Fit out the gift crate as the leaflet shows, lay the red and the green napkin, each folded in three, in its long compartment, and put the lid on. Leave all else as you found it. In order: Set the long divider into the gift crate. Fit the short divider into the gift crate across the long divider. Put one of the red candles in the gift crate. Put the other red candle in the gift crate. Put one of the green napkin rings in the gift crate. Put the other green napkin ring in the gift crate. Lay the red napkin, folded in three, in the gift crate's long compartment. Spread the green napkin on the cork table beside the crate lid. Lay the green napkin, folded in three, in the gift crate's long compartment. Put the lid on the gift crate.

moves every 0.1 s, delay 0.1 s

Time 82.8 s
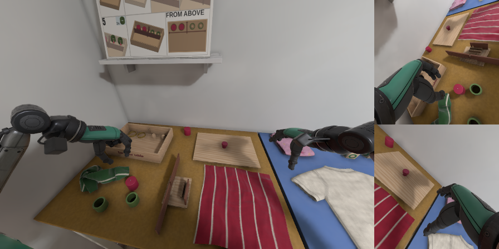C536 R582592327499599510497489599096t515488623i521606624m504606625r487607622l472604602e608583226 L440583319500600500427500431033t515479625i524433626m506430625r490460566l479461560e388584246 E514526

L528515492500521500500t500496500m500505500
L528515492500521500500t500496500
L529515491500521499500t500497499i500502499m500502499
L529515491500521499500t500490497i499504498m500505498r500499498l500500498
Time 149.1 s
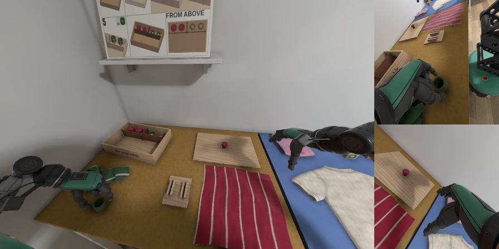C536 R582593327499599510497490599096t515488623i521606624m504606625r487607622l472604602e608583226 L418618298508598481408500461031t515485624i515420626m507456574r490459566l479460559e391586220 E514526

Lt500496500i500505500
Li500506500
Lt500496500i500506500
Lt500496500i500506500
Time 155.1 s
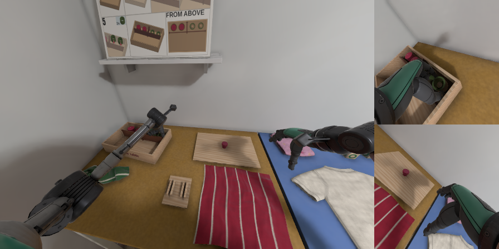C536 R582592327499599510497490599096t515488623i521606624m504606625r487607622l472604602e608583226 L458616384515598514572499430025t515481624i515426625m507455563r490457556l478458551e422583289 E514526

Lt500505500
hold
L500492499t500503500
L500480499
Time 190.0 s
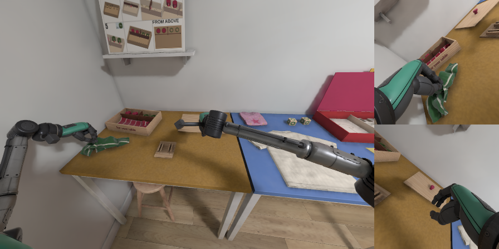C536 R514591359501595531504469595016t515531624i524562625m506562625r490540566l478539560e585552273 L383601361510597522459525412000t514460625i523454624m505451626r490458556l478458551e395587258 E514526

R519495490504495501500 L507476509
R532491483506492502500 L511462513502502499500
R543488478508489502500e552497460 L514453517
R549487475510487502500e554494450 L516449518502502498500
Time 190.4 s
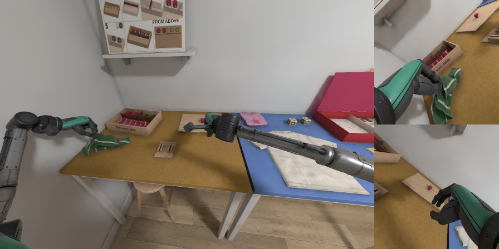C536 R522589355498593536498464593016t515531624i524562625m506562625r490540566l478539560e595553267 L386593364511597523458526413000t514460625i523454624m505451626r490457556l478458551e394584262 E514526

R551487474510487502500e550493443 L516449518503502498500
R551486474510487502500e543491438 L516449518503502498500
R550486474510487503500 L517449517503502499500
R551486474510487503500 L522451514503502499500
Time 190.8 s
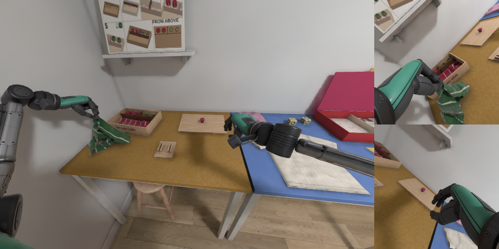C536 R542583345488587547483451586016t515531624i524562625m506562625r490540566l478539560e615550245 L393571373514596526456529415000t514460625i523454624m505451626r490457556l478458551e392574272 E514526

R550487475509487502500 L529455509503503498500
R545488478508488502500 L537460503503503498500
R539490481507490502500 L542465498503502498500
R527492487505493501500 L547473492502502498500
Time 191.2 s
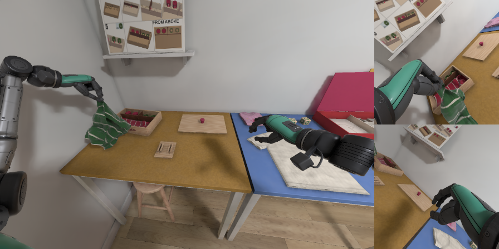C536 R561578335476580555470440574016t515531624i524562625m506562625r490540566l478539560e624544220 L405552377517594529453533418000t514460625i523454624m505451626r490457556l478458551e393565280 E514526

R517494493504496501500 L549478488502503498500e510506507
R507497498 L550482486502503498500
R503500500500500500500 L550483485502502498500
L551482484502502499500
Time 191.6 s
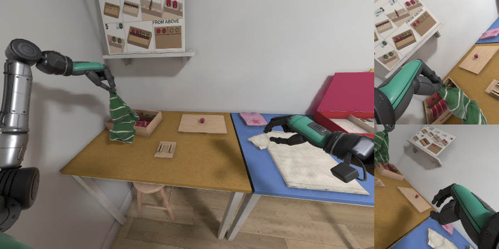C536 R569575331471576558466435568016t515531624i524562625m506562625r490540566l478539560e626537213 L425542373520593531451537421000t514460625i523454624m505451626r490457556l478458551e397567283 E514526

L551482484503502499500
L551482485502503498500
L551482485502503498500
L551482485502502498500
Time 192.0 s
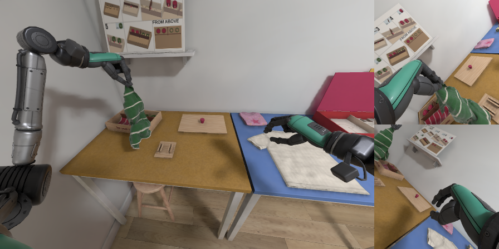C536 R569575331471577557466436569016t515531624i524562625m506562625r490540566l478539560e625537213 L447535366523591534450541424000t514460625i523454624m505451626r490457556l478458551e401567287 E514526

L551483485502502498500
L551483485502502498500
L551482485502503498500e526493519
L551482484503503498500
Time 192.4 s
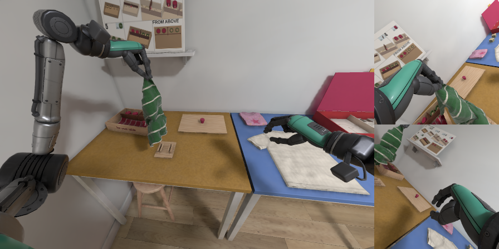C536 R569575331471577557466436569016t515531624i524562625m506562625r490540566l478539560e625537213 L468527360526590536448544427000t514460625i523454624m505451626r490457556l478458551e408564294 E514526

L551482485
L550482485502502499500
L547483486502502498500
L537487489502502498500
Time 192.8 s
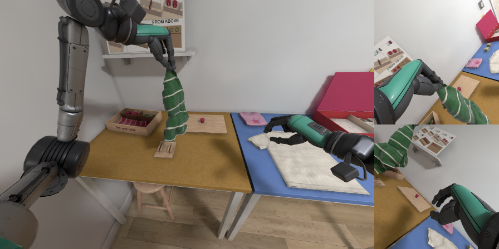C536 R569575331471577557466436569016t515531624i524562625m506562625r490540566l478539560e625537213 L490519354528588538447547430000t514460625i523454624m505451626r490457556l478458551e420559301 E514526

L525491492
L516494495501501499500
L510496496
L506498498
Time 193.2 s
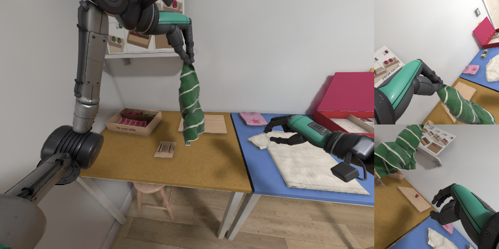C536 R569575331471577557466436569016t515531624i524562625m506562625r490540566l478539560e625537213 L502515350531587539446550432000t514460625i523454624m505451626r490457556l478458551e428555305 E514526

hold
L500499500
hold
hold
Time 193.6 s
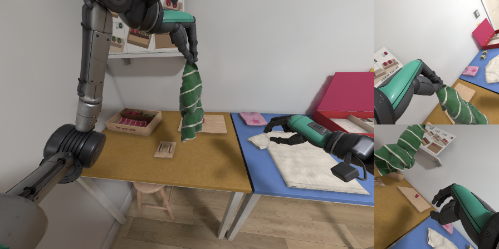C536 R569575331471577557466436569016t515531624i524562625m506562625r490540566l478539560e625537213 L504515350531587539446550432000t514460625i523454624m505451626r490457556l478458551e429555305 E514526

hold
hold
hold
hold
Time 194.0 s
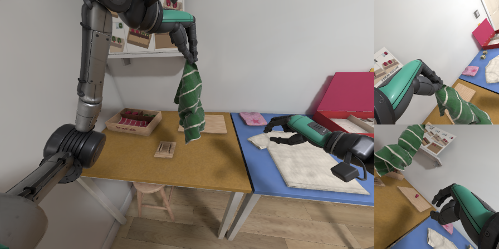C536 R569575331471577557466436569016t515531624i524562625m506562625r490540566l478539560e625537213 L504515350531587539446550432000t514460625i523454624m505451626r490457556l478458551e429555305 E514526

hold
hold
hold
hold
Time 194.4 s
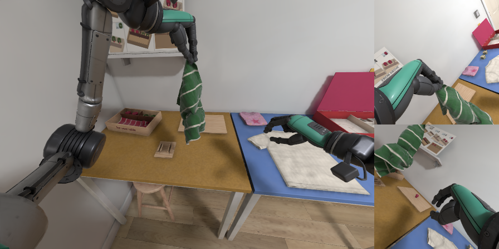C536 R569575331471577557466436569016t515531624i524562625m506562625r490540566l478539560e625537213 L504515350531587539446550432000t514460625i523454624m505451626r490457556l478458551e429555305 E514526

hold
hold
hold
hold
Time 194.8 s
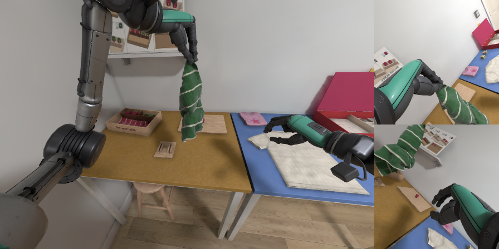C536 R569575331471577557466436569016t515531624i524562625m506562625r490540566l478539560e625537213 L504515350531587539446550432000t514460625i523454624m505451626r490457556l478458551e429555305 E514526

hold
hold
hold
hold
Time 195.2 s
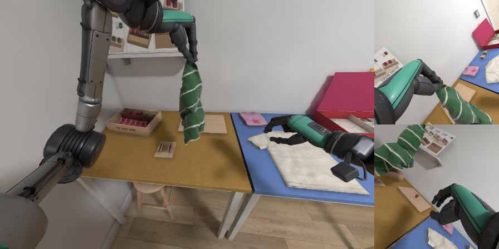C536 R569575331471577557466436569016t515531624i524562625m506562625r490540566l478539560e625537213 L504515350531587539446550432000t514460625i523454624m505451626r490457556l478458551e429555305 E514526

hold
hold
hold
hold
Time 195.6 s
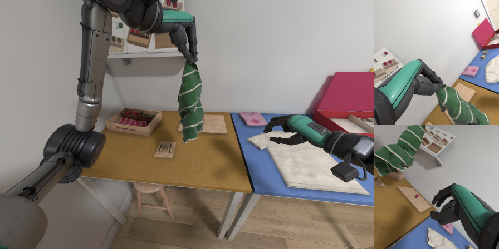C536 R569575331471577557466436569016t515531624i524562625m506562625r490540566l478539560e625537213 L504515350531587539446550432000t514460625i523454624m505451626r490457556l478458551e429555305 E514526

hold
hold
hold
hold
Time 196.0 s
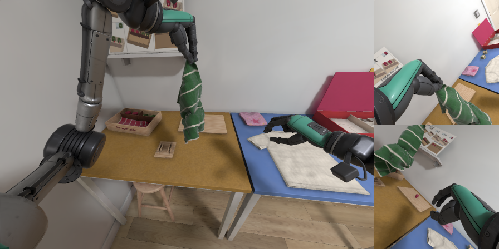C536 R569575331471577557466436569016t515531624i524562625m506562625r490540566l478539560e625537213 L504515350531587539446550432000t514460625i523454624m505451626r490457556l478458551e429555305 E514526

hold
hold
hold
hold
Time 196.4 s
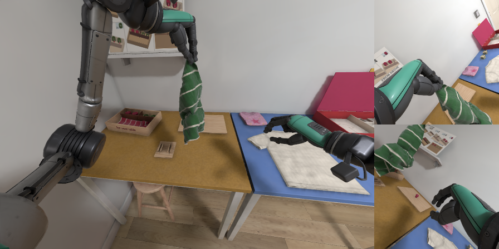C536 R569575331471577557466436569016t515531624i524562625m506562625r490540566l478539560e625537213 L504515350531587539446550432000t514460625i523454624m505451626r490457556l478458551e429555305 E514526

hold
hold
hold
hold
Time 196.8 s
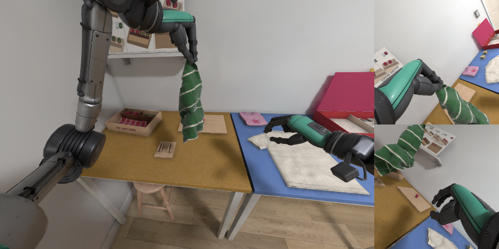C536 R569575331471577557466436569016t515531624i524562625m506562625r490540566l478539560e625537213 L504515350531587539446550432000t514460625i523454624m505451626r490457556l478458551e429555305 E514526

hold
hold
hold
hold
